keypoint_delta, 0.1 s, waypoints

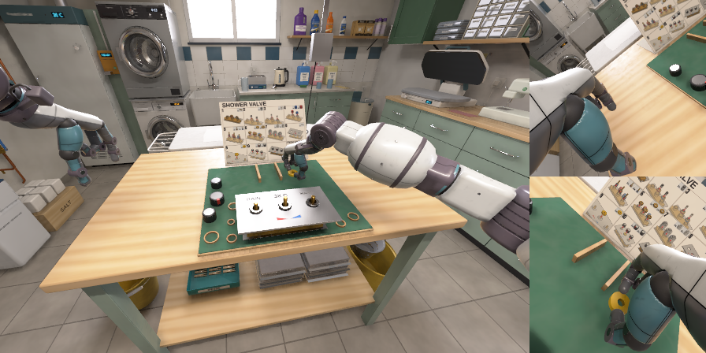R 112 415 657, -2 100 4, -44 -4 90, 17, tips 25 32 133, 26 83 135, 9 56 79. L -406 242 421, 1 100 1, 1 1 -100, 58, tips 22 -4 153, 22 -112 154, 9 -54 93. Base. Head -10 33. Camera 477, 0 55 84, 100 0 0

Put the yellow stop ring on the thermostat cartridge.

R492481462493499511507501484t501509496i502488495m500500500 L500500500500500496500500505t500500500i500500500m500500499 B500500500 E500501
